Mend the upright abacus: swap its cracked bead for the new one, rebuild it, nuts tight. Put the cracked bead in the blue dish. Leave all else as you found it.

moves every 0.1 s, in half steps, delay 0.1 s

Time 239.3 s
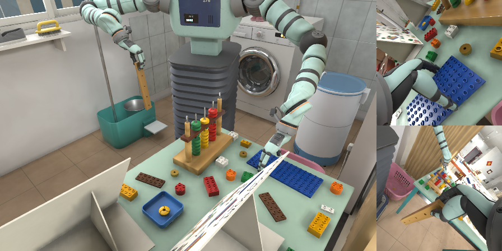C533 R448589496509600501577493436006t513528604i519547605m505547604e384547570 L566644411510599508574487566080t512511603i520411604m505411606e610565479

L503498504502502500500m501500500
L507498511502508500500
Rt502528487i498484492m499489494 L512498516500512500500
L514498516500514500500m500501500
L514498516500514500500
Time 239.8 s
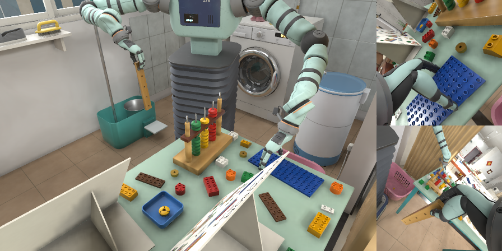C533 R448589496509600501577493436006t514528604i520547605m504546604e384547570 L567644413510599508578487561080t512511603i520411604m506410605e612565481

Ri496487494m501490495 L516498516500512500500
L516498516500512498500
L516498514500514498500
Rm500488494 L514498514502514500500
L514498514502512500500
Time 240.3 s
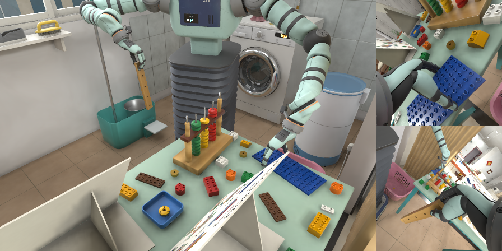C533 R448589496509600501577493436006t513528604i521546605m506547605e384547570 L572644417511599506586487549080t512511603i520411604m506410605e615565483

L513498510500510500500m499501500
Rm497487493
L502498502
hold
Ri496486493m502490494
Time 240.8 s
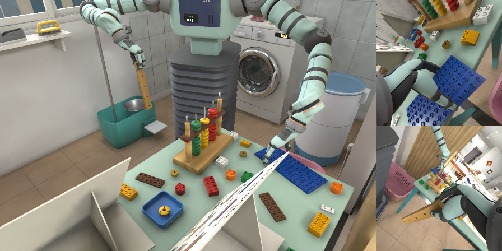C533 R448589496509600501577493436006t513528604i521546605m501546604e384547570 L574644418512599506588487545080t512511603i520411604m505410605e616565484

Lm500501501
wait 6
Lm501500500
hold
hold
hold
hold
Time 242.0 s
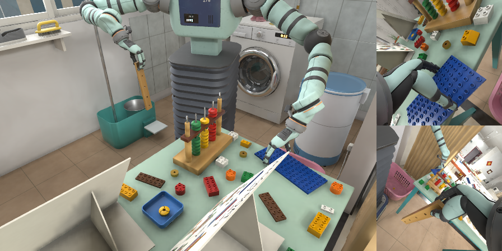C533 R448589496509600501577493436006t513528604i521546604m503547604e384547569 L574644418511599506588487546080t512511603i520411604m506411605e616565484

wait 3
Rt502528487i496485493m501489495
hold
Lm500500499
hold
hold
R500496502i495485492m502488493
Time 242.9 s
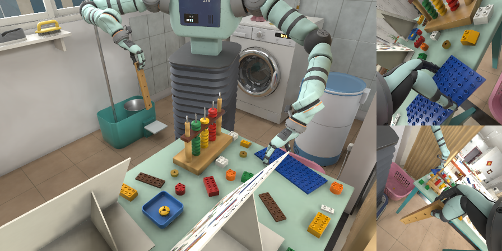C533 R448589496509600501577493436006t512528604i521546605m503547605e384547570 L574644418512599506588487546080t512511603i520411604m505410604e616565484

hold
Lm500500501
Ri493489494 L497498506500496500500
Rt506528487 L491496511500490500500
L484498518500488500500
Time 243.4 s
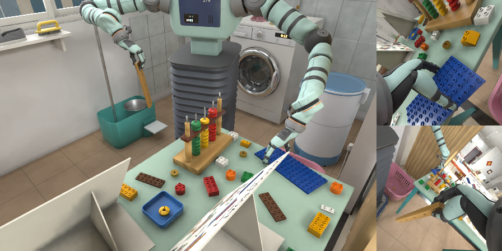C533 R448589496509600501577493436005t509528604i521543603m509549605e384546570 L573644419511599506587487548080t512511603i520411604m505411605e616565484

Rt509528487i496487494m496486493 L479498526500492500500
L478498532500496500500
L482498534
Rt510528487i494489494m495485492 L486498531
L495498524
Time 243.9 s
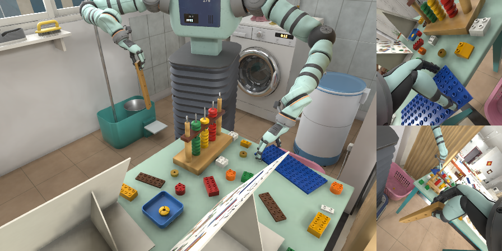C533 R448589496509600501577493436005t510528604i523542604m509549605e384547570 L568644426511599506584487553080t512511603i520411604m505410605e620562486

L504500519502502500500
Rt510529486i493488493 L508500515500508500500
L513498512500512500500
L517498510502514500500
L517498510502514500500m501502500
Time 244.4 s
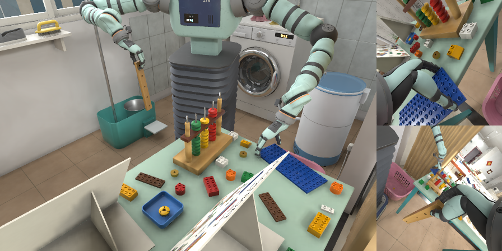C533 R448589496509600501577493436006t515527604i519546604m508546604e384547569 L570644430511599506587488547080t512511603i520411604m505409605e622561488

Rm497490495 L517498510500512500500
L517498510500512498500
Rt502529486i498483492 L517498510500514498500
L517498508500512500500m500501501
L515498508500512500500
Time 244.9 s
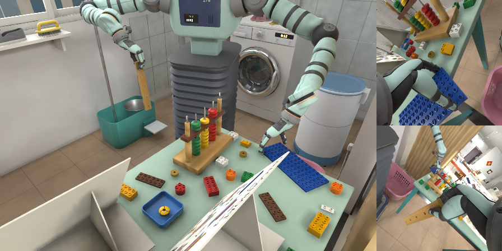C533 R448589496509600501577493436005t518528604i517548605m506544604e384547569 L575644432512599504593488535080t512511603i520411604m506410605e624561491

Rt500528486i499482491m498492495 L511498507500508500500
Lm499501500
Rt498528487m499493496
hold
hold
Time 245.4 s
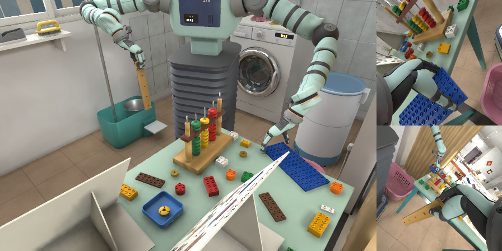C533 R448589496509600501577493436006t516528604i520547605m505546604e384547569 L576644433512599504594488531080t512511603i520411604m505410605e625562491

hold
Ri496484492m499490495
hold
hold
hold
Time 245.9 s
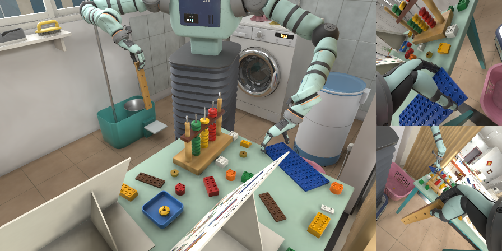C533 R448589496509600501577493436006t515528604i519547605m505546604e384547569 L576644433512599504594488531080t512511603i520411604m505410605e625562491

hold
hold
Rt501528487
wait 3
Lm500502500
hold
Lm500501501
Rt500528487
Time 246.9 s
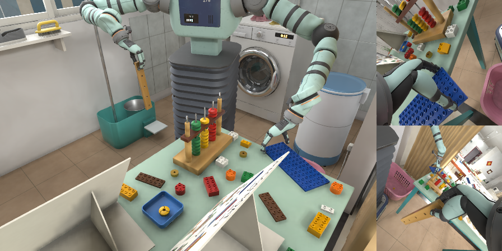C533 R448589496509600501577493436006t514528604i519547605m505546605e384547569 L576644433512599504594488531080t512511603i520411604m505411605e625562491

hold
hold
hold
hold
hold
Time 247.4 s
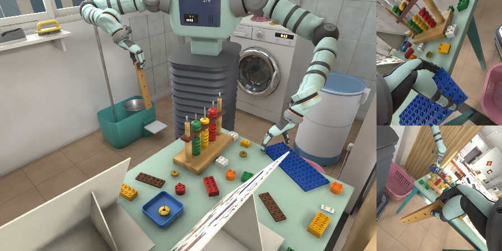C533 R448589496509600501577493436006t513528604i519547605m505547605e384547569 L576644433512599503594488531080t512511603i520411604m505411606e625561491

Lm500499499
L504500502500504498500
L508500503500506498500
L509498505500506500500
L509498507500506500500
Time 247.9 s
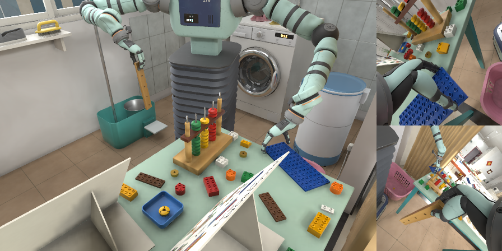C533 R448589496509600501577493436006t512528604i519547605m505547605e384547569 L577644433512599503595488529080t512511603i520411604m505409605e625562491

L505494505
L500486502500502498500
L496474500
L498460500
L500460502
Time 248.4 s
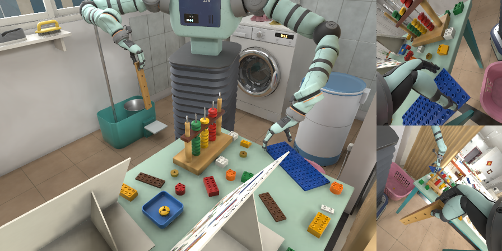C533 R448589496509600501577493436006t512528604i519547605m505547605e384547569 L578640433513599503596487526080t512511603i520411604m505410605e626560492

hold
hold
hold
L500496502
Lt500498501i500502501m500502501
L499488506500502500500t500488501i500508501m500507500
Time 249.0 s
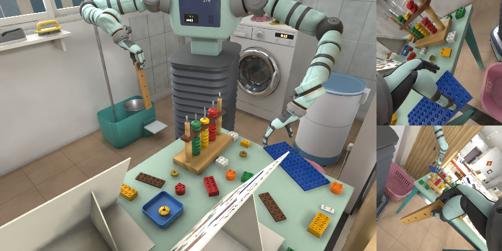C533 R448589496509600501577493436006t512528604i519547605m505547605e384547569 L578636433513599503596487526080t512511603i520411604m505410605e627557492

L501476510498504496500t500483501i500514501m500512500
L500474514495510489500i500511500m500512500
L498480518490516481500t500489500m500512500
L498486520487520476500t500489500i501506499m500512500
L498490520487522474500t500494500i501511500m500512500e499476492
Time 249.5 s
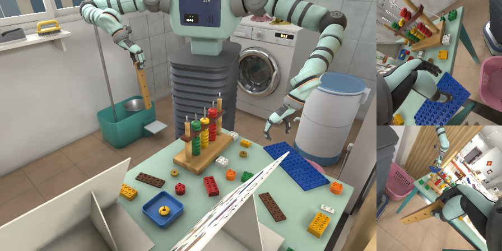C533 R448589496509600501577493436006t512528604i519547605m505547605e384547569 L578632436523597496596478518054t512492604i520425605m505426605e629552492

L497490522487524474500t500495500i500510500m500505500
L499490524487524474500i500505500m500504500
L499492526487522474500t501497500
L499492526485522474500t501488498i499505499m500507498
L499492524485522474500t500498500i500502500m500501500
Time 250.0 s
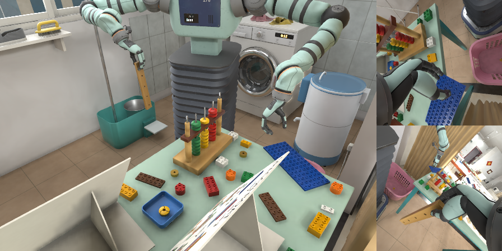C533 R448589496509600501577493436006t512528604i519547605m505547605e384546569 L578630442543587476590456502037t513485604i520435605m505436605e629547491

L499494524487522474500t500502500i500501500
L499496522487522474500i500498500
L500500520487522472500i500499500
L498502520487522474500
L498502518487524474500
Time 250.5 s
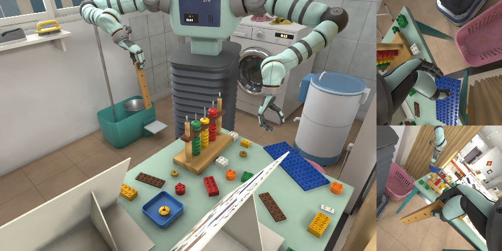C533 R448589496509600501577493436006t512528604i519547605m505547605e384546569 L578629447556567452573432490036t513485604i520437605m505436605e628549490

L498504516487524474500
L498508516487522474500
L498510514485522474500
L499514512485522474500
L497518512487522474500
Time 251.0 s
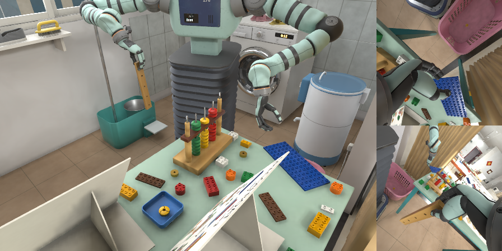C533 R448589496509600501577493436006t512528604i519547605m505547605e384546569 L578632450557545432551415487036t513485604i520437605m505436605e625557490

L497518510487522474500
L497520506485522474500
L498524504485522472500
L498526504485522474500
L498526504487524474500
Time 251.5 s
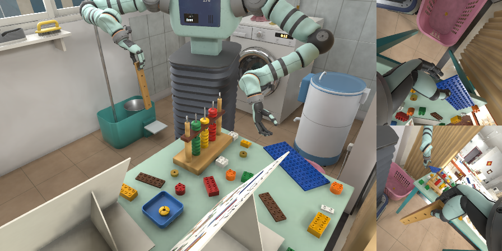C533 R448589496509600501577493436006t512528604i519547605m505547605e384546569 L576638450549521415525404491036t513485604i520437605m505436605e620568490

L498524502487524474500
L498524500487522474500
L498522498489518478500
L498520496490514485500
L497518490493510489500
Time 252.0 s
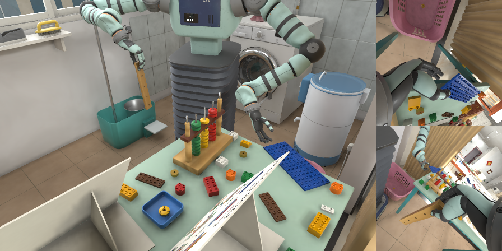C533 R448589496509600501577493436006t512528604i519547605m505547605e384546569 L575644449536502407503400499036t513485604i520437605m505436605e616575491

L496518483498504496500
L498512486
L501504494
hold
hold
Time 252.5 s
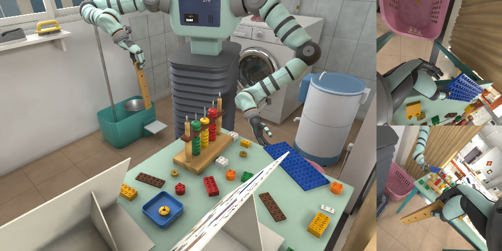C533 R448589496509600501577493436006t512528604i519547605m505547605e384546569 L575648446533500406500400500036t513485604i520437605m505436605e613577490

hold
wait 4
L508498487t500497500i500503500m500503500
L513498473t500493499m500503499
L514498469500498500500t500498500i500502500m500502500
L512496471t500493499i500504499m500504499
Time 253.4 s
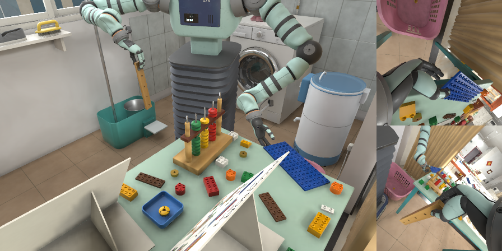C533 R448589496509600501577493436006t512528604i519547605m505547605e384546569 L576648442533500406500400500030t513481604i520439605m505439605e613576489

L511496475t501485497i499508498m500508498
Rm500488493 L508498481t500502500i500499500m500500501
L508496483t500506501i500497501m500497501
L506496483
L505498489t500504501
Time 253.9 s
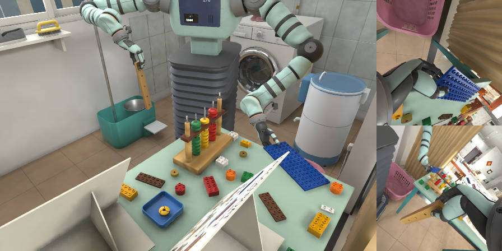C533 R448589496509600501577493436006t511528604i519546604m508547605e384546570 L579648436534500406500400500026t513480604i520440605m505440605e613574487

hold
L500496502
Rt506528487i498487493m496486492
hold
Rt508528487i497489494
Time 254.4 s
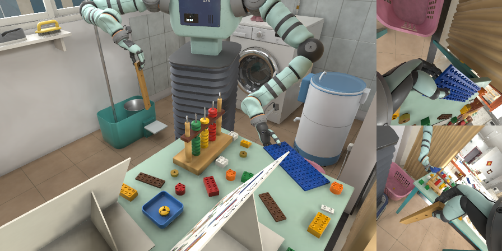C533 R448589496509600501577493436005t509528604i521544604m507548605e384546570 L579648435534500406500400500030t513482604i520440605m505439605e612573487

Rt509528487i496491495 Lt500495500i500505500m500505500
hold
Ri497486494m499487493 Lt500495500i500505500m500505500
Lt500496500i500505500m500505500
Ri497485493m501489495 Lt500496500i500505500m500505500
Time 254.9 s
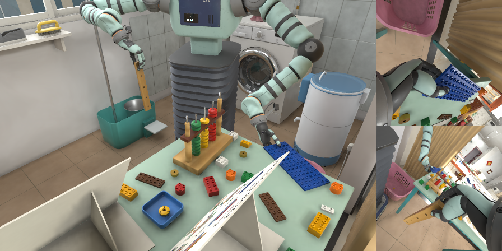C533 R448589496509600501577493436006t513528604i517547605m501545603e384546570 L579648435534500406500400500018t513477604i520446605m505445605e612573487

Ri499483491m503493496 Lt500496500i500505500m500505500
Lt500496500i500505500m500505500
Rt502528486m500492495 Lt500496500i500505500m500505500
Lt500498500i500506500m500505500
Lt500501500i500506500m500505500
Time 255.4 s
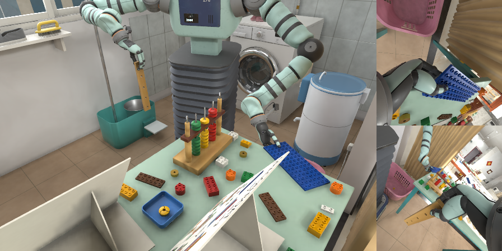C533 R448589496509600501577493436006t514528604i518547604m503546604e384546570 L579648435534500406500400500007t513473605i520453606m505452606e612573487

Lt500493498i499504498m500503498
Lt502479492i498508495m499507495
Rt502528487i498483492m501491496 Lt504467484i497513493m499511492
Lt505467482i497515492m499514492
Lt504475488i497512494m499511494
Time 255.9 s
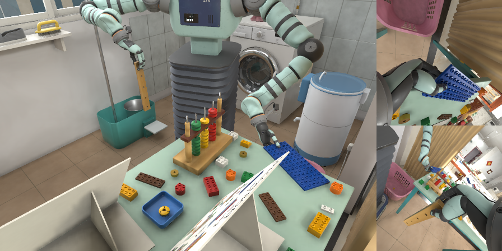C533 R448589496509600501577493436006t512528604i520547604m504547605e384546570 L579648435534500406500400500002t513469603i520454605m506454604e612573487

Ri496485493m500489494 Lt503479490i498511495m499509495
Lt503479491
hold
hold
L502488502506500503500
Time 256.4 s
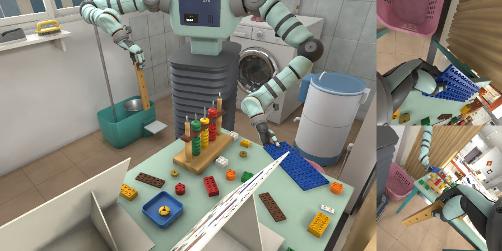C533 R448589496509600501577493436006t511528604i519547604m503547605e384546570 L579648435534500406500400500003t513469604i521454605m506454604e612573487

L502476502512500503500e510470487
L500470502512500503500
L500470502512500503500t503475488i496513494m498511494
L500470500511500505500t503478490i497511495m498510495
L500470500513500506500
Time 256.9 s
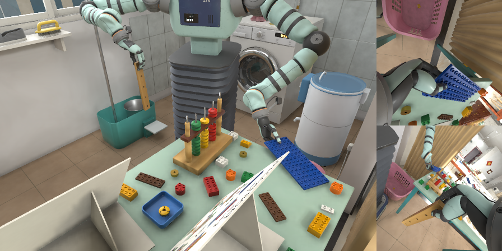C533 R448589496509600501577493436006t511528604i519547604m503547605e384546570 L579642435533511406504401490002t513469604i520454605m505454604e615567485

L502470500514500504500
L502472500512500503500t503477489i496512495
L502474498512500503500t503478490i496511495
L500474498511500505500
hold
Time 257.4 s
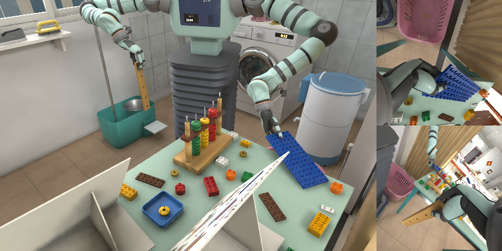C533 R448589496509600501577493436006t511528604i519547604m503547605e384546570 L579635435532525409509403476003t512469604i520454605m504454604e620556483

hold
hold
L502484500506500501500
L502468498514500504500
L502458496521500509500t503477489i497512495
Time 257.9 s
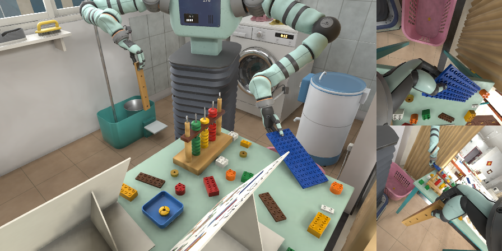C533 R448589496509600501577493436006t511528604i519547604m503547605e384546569 L579633434532529410510404472003t512469604i520454605m504454604e620554483

L502452496525500509500t504474487i497514494m500512493
L503452494525498509500t504471485i496515493m500514492
L503452490525498509500t505470484
L505454491525500509500
Rt505528487i497484492m501488494 L505456491525500509500i493511494
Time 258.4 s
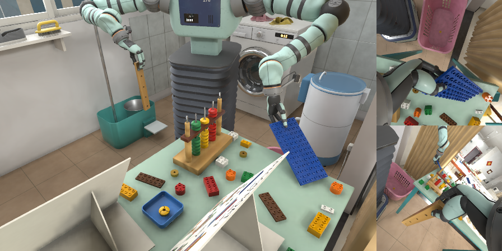C533 R448589496509600501577493436006t511528604i519547604m503547605e384546570 L580621433529552419518414451000t512469604i524457604m505455604e623541483

L506456487525500509500
L506458483525500509500
Ri494487493m502488493 L508460483525500509500
L508460483525500507500i497515493m499514492
Rt506529486i493489494 L506462481525500507500t505474487i498513494m499513493
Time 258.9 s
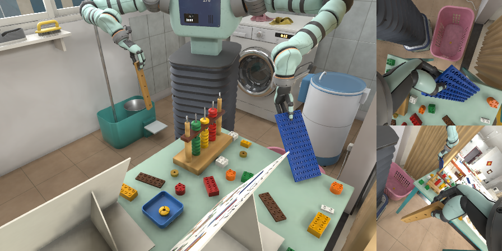C533 R448589496509600501577493436006t511527604i524543603m506548605e384546570 L582611429523572434524431432001t512468603i519455605m505455604e624532484

L506466481525500509500t505471484i497515493m499514492
L509468479525500509500t505474486i497513494m499513493
Rt509528486i498486493m496487493 L509470479523498509500t503480491i496508497m499510495
L506472487521492511500i495507497
L505474495517486510500i495507497m499511494
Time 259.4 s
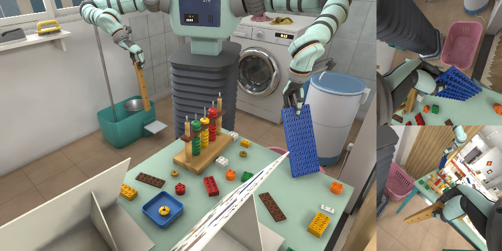C533 R448589496509600501577493436006t509528604i515545604m506547604e384546570 L583603424516587454531451418001t512468603i522456605m506454605e620530480

Rt509530486m499489495 L504476500513480510500t504479491i497509496
L504478502511476509500
L503478504511476509500
L505478505511478509500i497508496m496511493
L506478503511478509500
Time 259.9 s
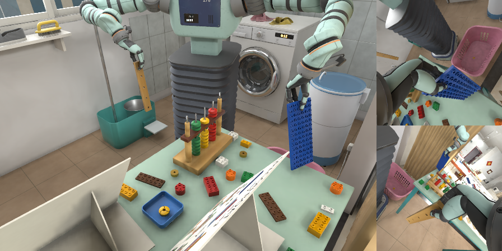C533 R448589496509600501577493436006t513527604i515545604m506545604e384546570 L585597424515594470553467422001t513468604i521455605m506454604e619529479

L503478504511476509500
L503478506511476509500i498510495m503506497
Rt504530486 L505480507511476511500
L505480513509476511500
L506480521509476509500t501480491i498510496m500509496
